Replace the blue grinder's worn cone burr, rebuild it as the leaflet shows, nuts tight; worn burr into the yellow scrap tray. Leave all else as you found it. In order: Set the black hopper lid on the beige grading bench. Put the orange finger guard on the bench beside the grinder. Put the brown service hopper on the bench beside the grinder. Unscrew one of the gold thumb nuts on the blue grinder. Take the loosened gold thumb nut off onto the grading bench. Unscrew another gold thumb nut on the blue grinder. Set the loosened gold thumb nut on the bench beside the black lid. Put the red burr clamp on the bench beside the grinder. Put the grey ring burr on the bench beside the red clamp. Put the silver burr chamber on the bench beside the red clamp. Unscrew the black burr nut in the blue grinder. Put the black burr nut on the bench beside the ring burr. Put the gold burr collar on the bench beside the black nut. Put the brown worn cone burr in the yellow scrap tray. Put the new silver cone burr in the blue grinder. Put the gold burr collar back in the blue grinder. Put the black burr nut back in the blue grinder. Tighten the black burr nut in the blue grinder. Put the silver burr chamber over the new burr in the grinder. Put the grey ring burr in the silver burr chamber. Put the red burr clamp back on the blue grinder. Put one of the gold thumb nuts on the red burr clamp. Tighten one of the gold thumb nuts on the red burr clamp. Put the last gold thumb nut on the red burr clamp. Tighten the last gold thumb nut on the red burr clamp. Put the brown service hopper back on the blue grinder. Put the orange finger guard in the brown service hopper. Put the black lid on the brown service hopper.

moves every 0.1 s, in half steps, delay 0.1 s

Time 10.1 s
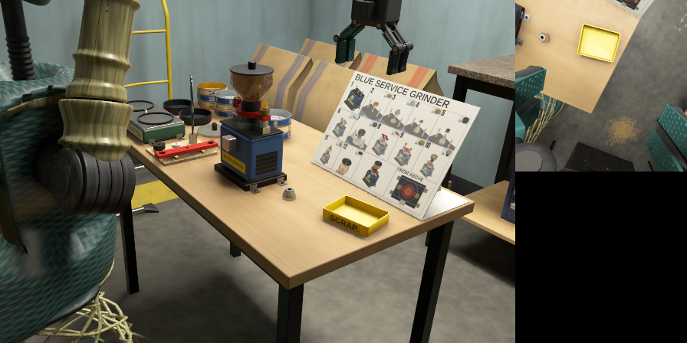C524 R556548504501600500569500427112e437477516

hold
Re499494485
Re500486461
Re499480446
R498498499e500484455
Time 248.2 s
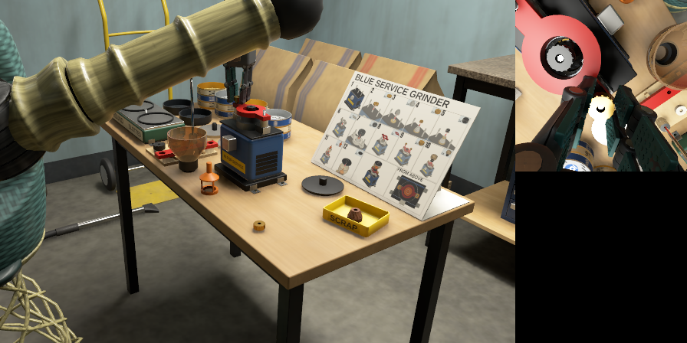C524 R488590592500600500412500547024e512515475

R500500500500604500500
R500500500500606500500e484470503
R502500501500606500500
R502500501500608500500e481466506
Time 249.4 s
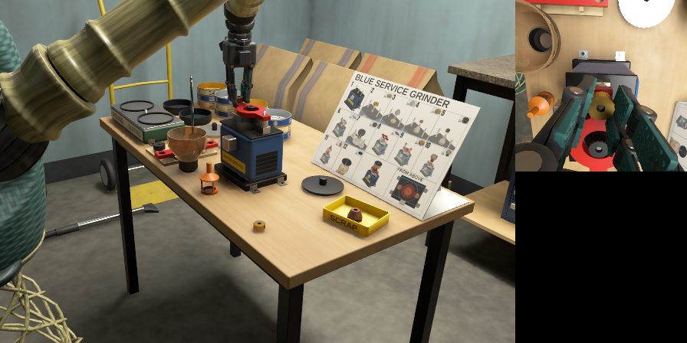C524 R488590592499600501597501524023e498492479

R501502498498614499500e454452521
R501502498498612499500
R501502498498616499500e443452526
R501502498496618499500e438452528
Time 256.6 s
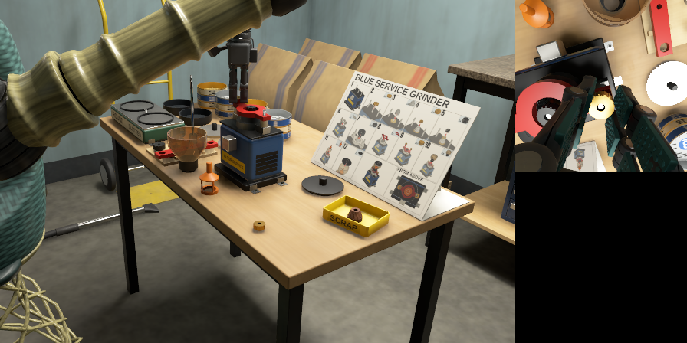C524 R488590592500600500508500600023e507505477

R501502498500606500500e476464506
R501502498498608499500e476462508
R501502498498610499500
R501502498498610499500e467458513
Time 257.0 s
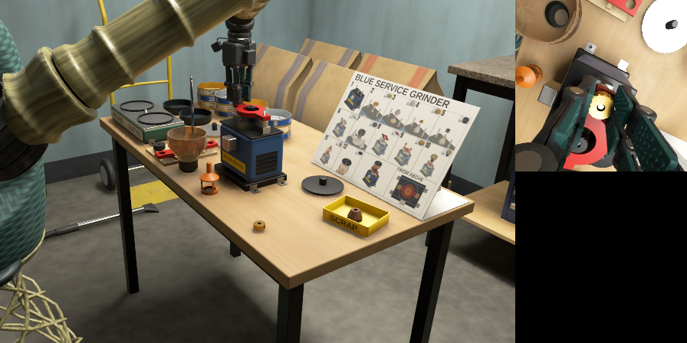C524 R488590592499600500578500562023e502497478

R501502498498610499500
R501502498498612499500e459456517
R501502498498612499500
R501502498498612499500e454454521
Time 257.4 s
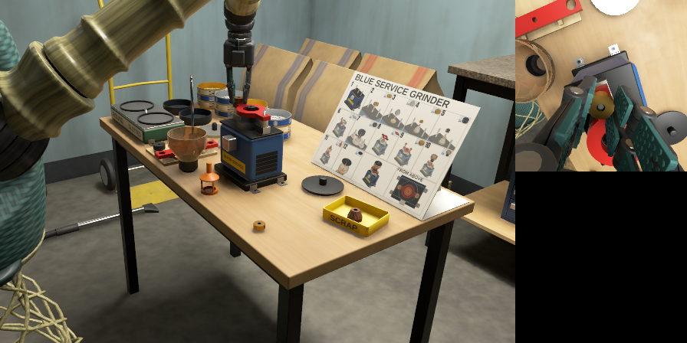C524 R488590592500600501599500484023e494488480

R501502498498614499500
R501504498498618499500e443452528
R501504498498618499500
R500504500498618499500e432454532
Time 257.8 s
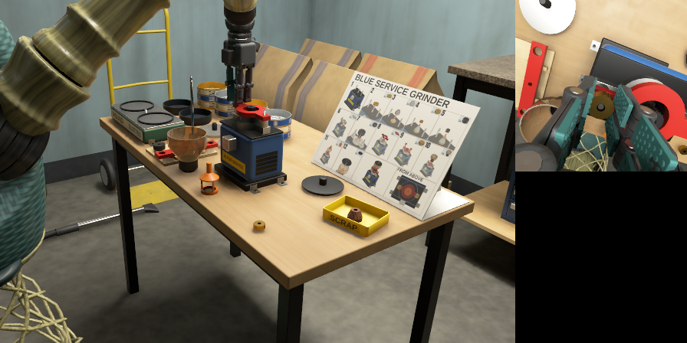C524 R488590592500600501552501415023e483478485

R500504500498616499500
R500504500498604499500
R500504500498588499500e441472533
R500504500498568499500
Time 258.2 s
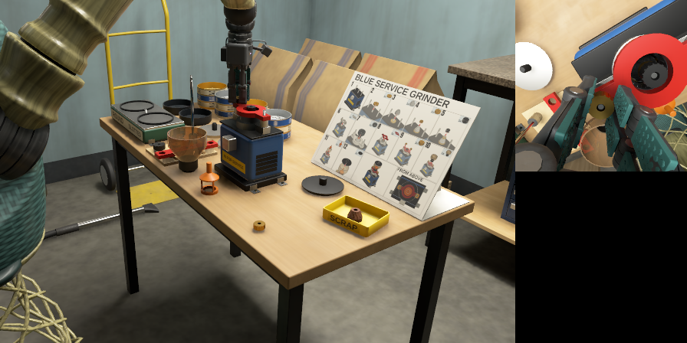C524 R488589592499600501470501404023e469468491

R500504500498552499500
R500504500498546499500e469490520
R500504500498544499500
R500504500498536499500
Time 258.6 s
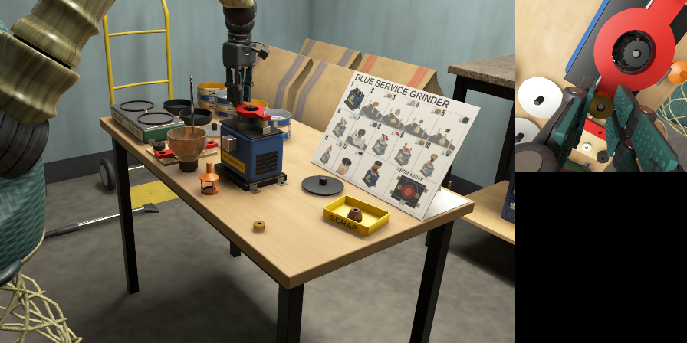C524 R488589592500600501433501426023e461465496

R500504500498524499500
R500500500500498500500
hold
hold
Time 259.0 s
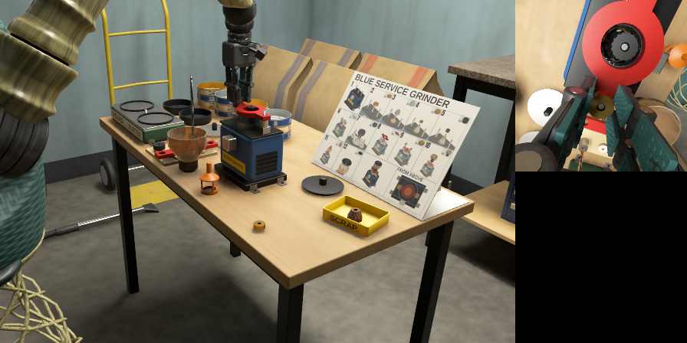C524 R488589592500600501422500437023e457463498

R500500500500498500500
hold
R500500500500498500515
hold
hold
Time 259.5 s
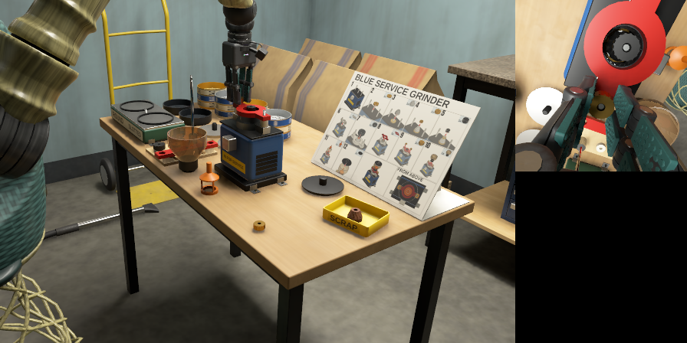C524 R488589592500600501423500436023e458464497

hold
hold
R500488500498496499500
R501472498498488499500
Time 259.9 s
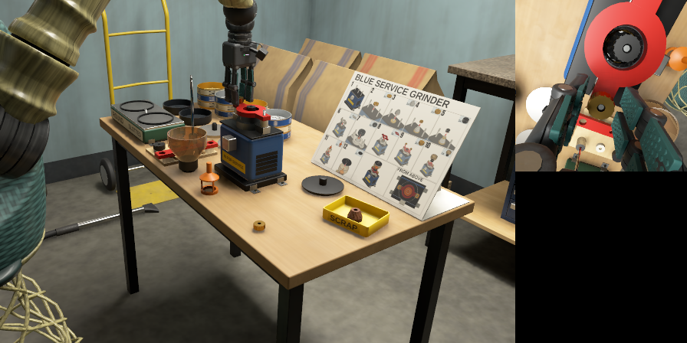C524 R488589592500600501424500435038e458464497

R502458477498462499500e521490455
R508454450500430500500e548490418
R517468415500414500500e565492390
R521490388500412500500e572500371
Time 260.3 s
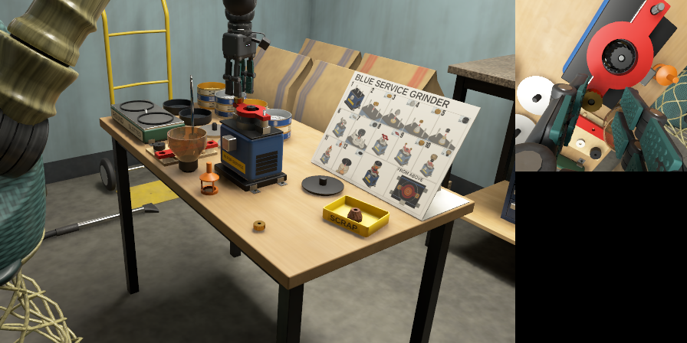C524 R489582587500600500445500416038e462462488

R521512375499420502500
R522524372499428502500
R524534374498434499500e558524379
R522544378498438499500e556534384
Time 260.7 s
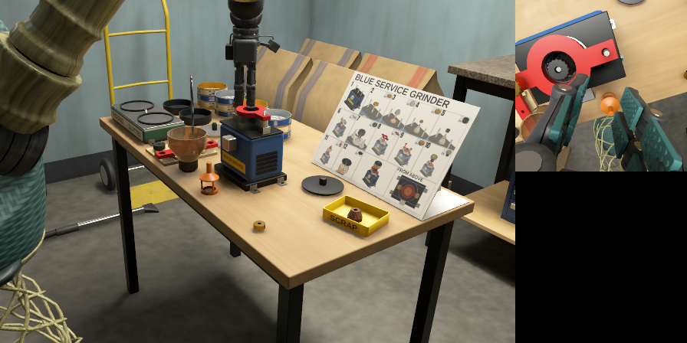C524 R494583561500600501504501400038e476463459

R522552380497440501500e551540387
R521558382497440501500e547546392
R519566387498440499500e545552397
R517574391498440499500e541558402
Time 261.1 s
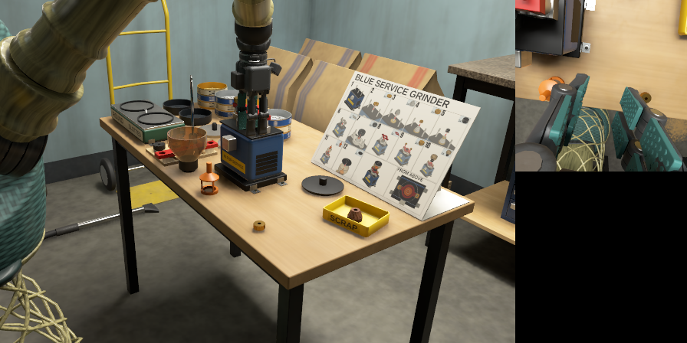C524 R498594535500600501548501412038e488471434

R516584399498438499500e541564415
R517594408498436499500e540570427
R513600426498436499500e540570451
R510600446498438499500e538564474
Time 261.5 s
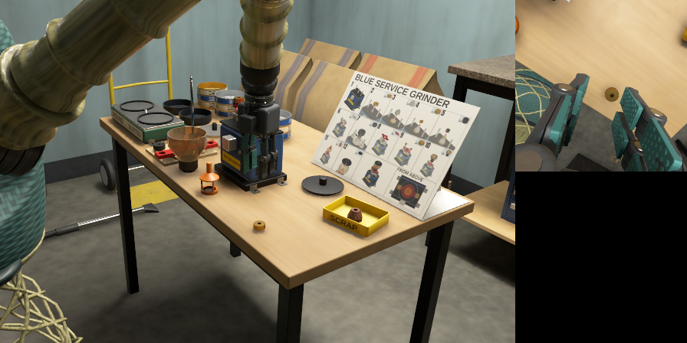C524 R502612513500600501583501444038e497485414

R505582470498450499500e531548497
R501556485498464499500e523532507
R500528496498480499500
R498510499
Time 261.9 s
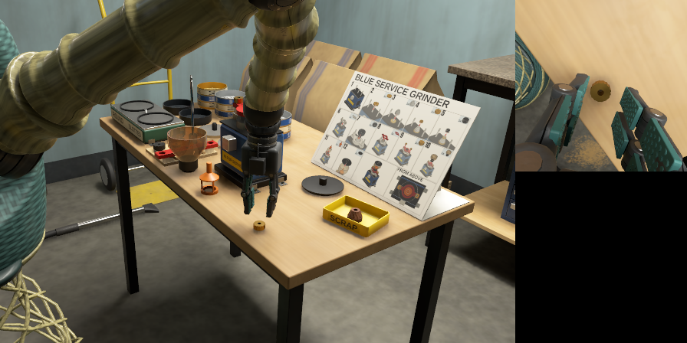C524 R503630505500600500598500480038e504497411

hold
hold
R500510500
R500522500
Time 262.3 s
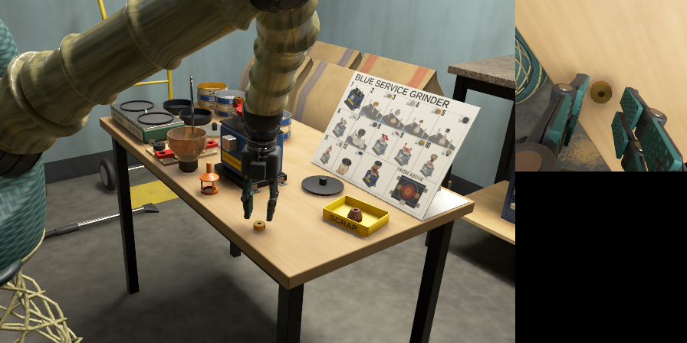C524 R503631505500600500598500483038e504497412

R500528500
R499528502
R499524502
R500518500e507514503
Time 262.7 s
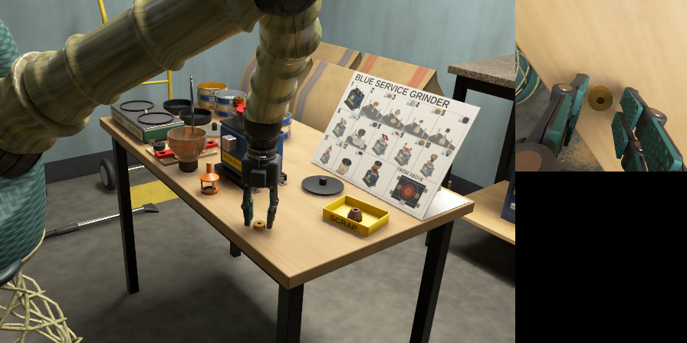C524 R503637505500600500598500482038e506499415

R498510499e506512496
R498504499e503506497
Re500498500
hold
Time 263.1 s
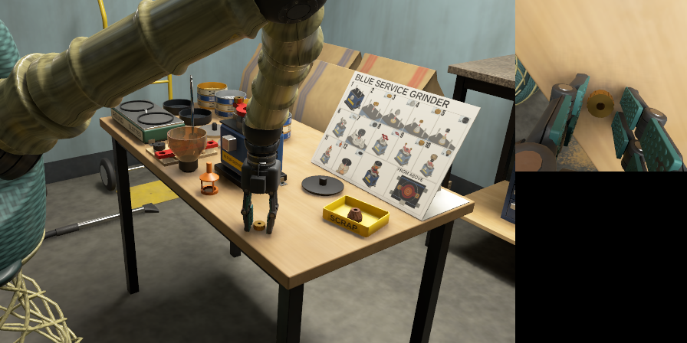C524 R503639505500600500598500482038e507501416

hold
R500500500502500501482
hold
hold
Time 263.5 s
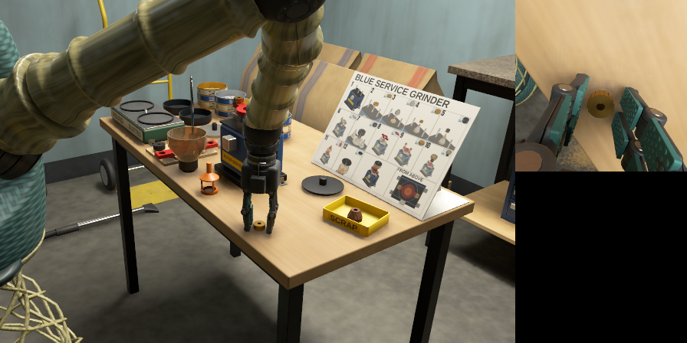C524 R503639505500600500598500482038e507501416

hold
hold
hold
R497484501498496499500
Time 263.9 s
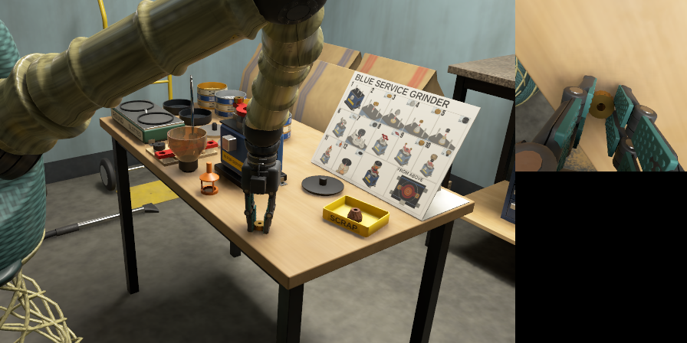C524 R503639505500600500598501482023e507501415

R499470504498486499500
R499460508500458500500
R500454517500428500500e496502477
R502440535500410500500e499502487
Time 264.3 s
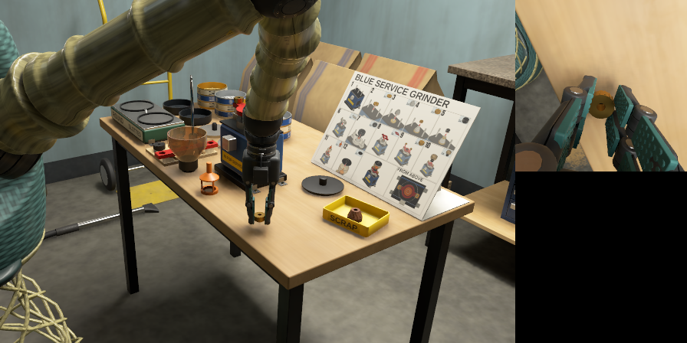C524 R503633506500600500600500505023e506499413

R501428549500404500500e498498499
R499418564500402500500e499492515
R500410573500400500500e501490526
R502408580500402500500e502492539
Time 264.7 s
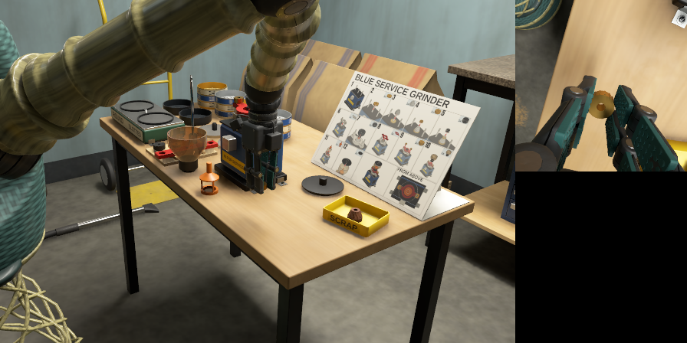C524 R504616517500600500571500570023e505498413

R503412584500406500500e503490544
R502412586500408500500e503490550
R501414588500408500500e505492555
R502416591500406500500e505496560
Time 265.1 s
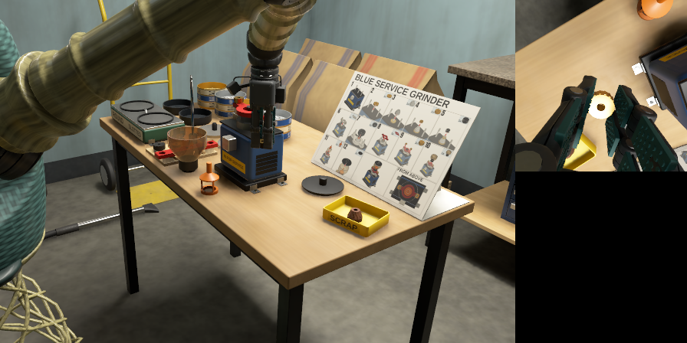C524 R504597535500600499509501600023e506496422

R502420591500402500500e505500566
R501430588500400500500e506504564
R501440582502396501500e508510563
R502458569502398501500e511516555
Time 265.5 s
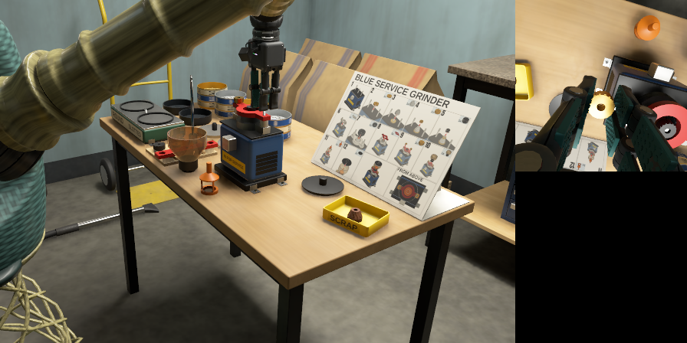C524 R505580555500600499439501579023e507496436

R503476555500404500500e513522545
R502494539500416500500e513526533
R500504523500432500500e513524518
R500508511502450501500e510520508
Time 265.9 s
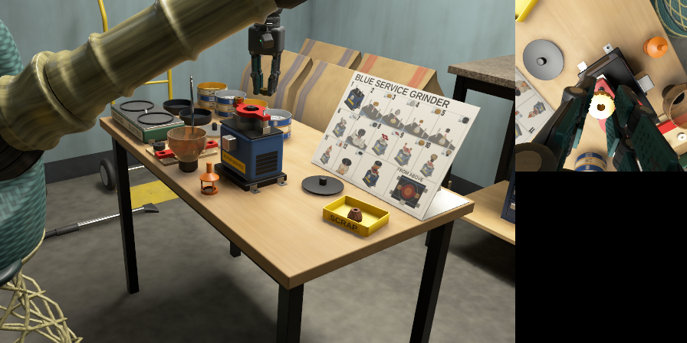C524 R506576565500600499403500523023e509500447

R500508504502464501500e515528501
R499506502500480500500e513524499
hold
hold
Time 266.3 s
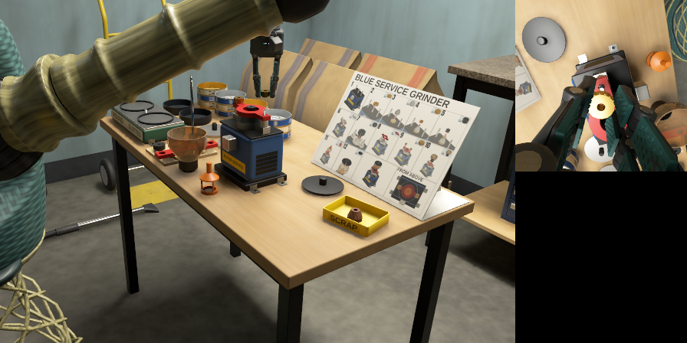C524 R506578566500600500400500501023e512505448

hold
hold
R500516500
R498532499
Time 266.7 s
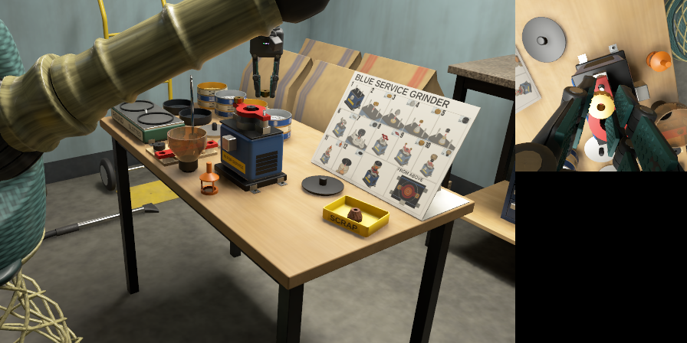C524 R506578566500600500400500501023e512505448

R498538499
R500536500
R498530499
R498522499
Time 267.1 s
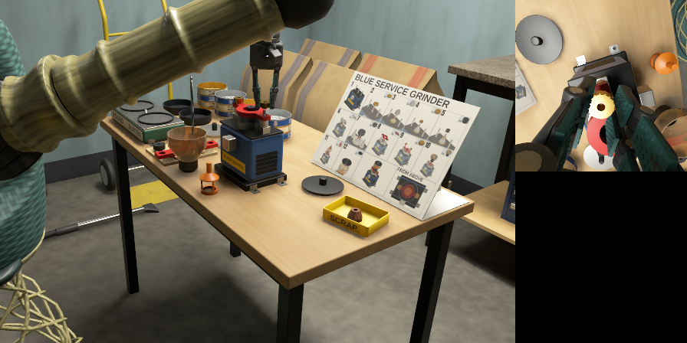C524 R506586566500600500400500501023e513507448

R500516500e504512500
R500514500e504512500
R500508500
R500506500
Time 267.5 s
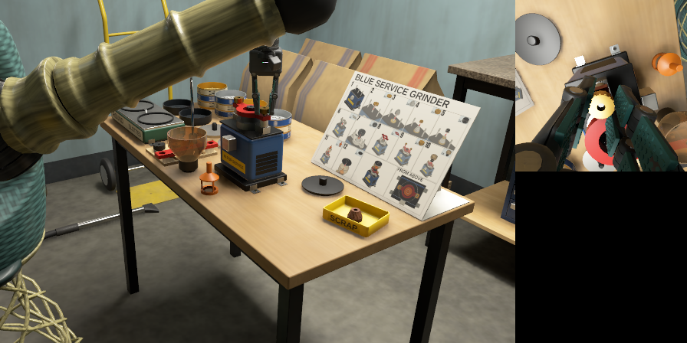C524 R505589566500600500400500501023e514509449

hold
hold
R500506500500528500500
R500506500500558500500
R500506500500582500500e490480505
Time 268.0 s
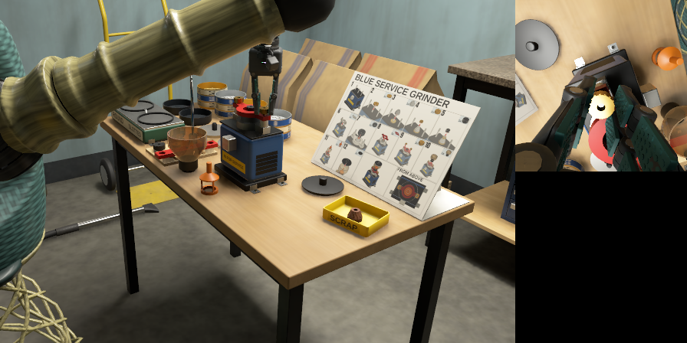C524 R505589566500600500401500515023e514508449

R500506500500600500500
R500506500500608500500e485470507
R500506500498610499500
R500506500498608499500e481466512
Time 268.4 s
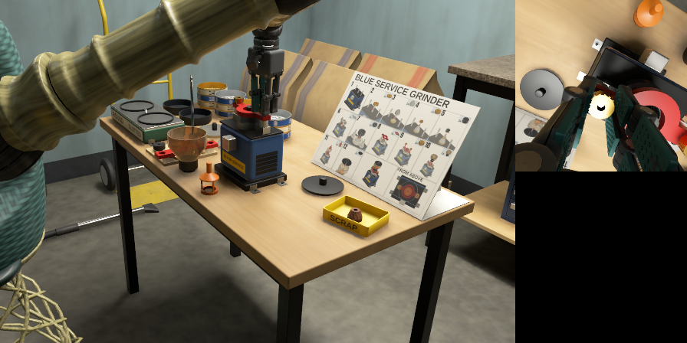C524 R505589566500600500437500578023e511503450

R500506500500608500500
R502506501500608500500e476462512
R502506501498610499500
R502508501498612499500e470458518
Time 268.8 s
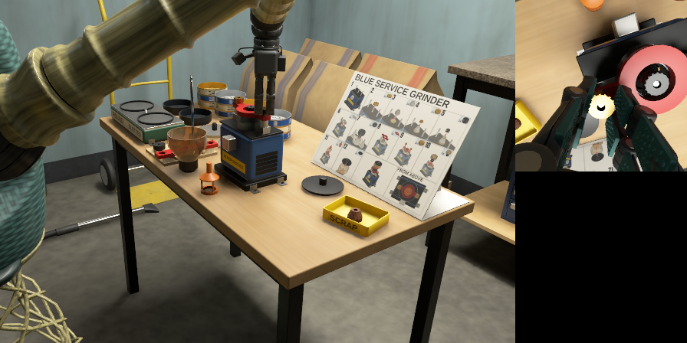C524 R505589566499600501513500599023e506495452

R502508501498612499500e467458520
R502508501498614499500e464456523
R502508501498616499500e460452526
R502508501499616497500e455450530
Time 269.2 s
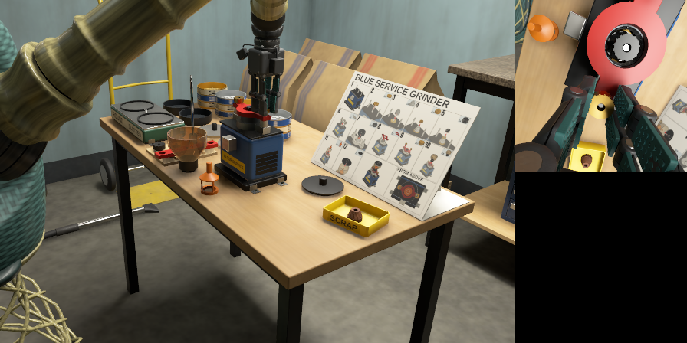C524 R506589566499600500582500557023e499485456

R502508501499616497500e449448532
R502508501498614499500e445450537
R502508501498614499500e441450542
R502508501498616499500e437452547
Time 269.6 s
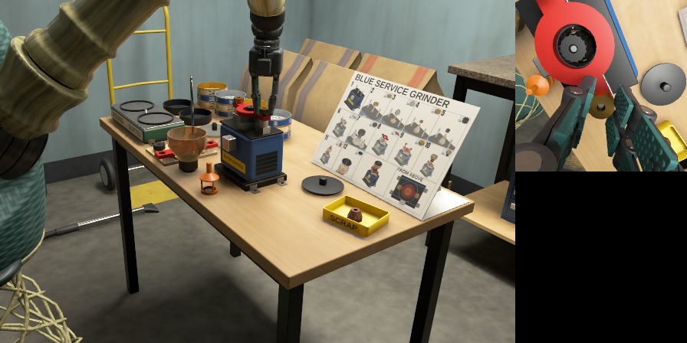C524 R506589566499600501597501475023e489475462

R502508501498614499500e434454550
R502508501498614499500e431456553
R502508501499616497500e427460558
R502508501499616497500e424464561
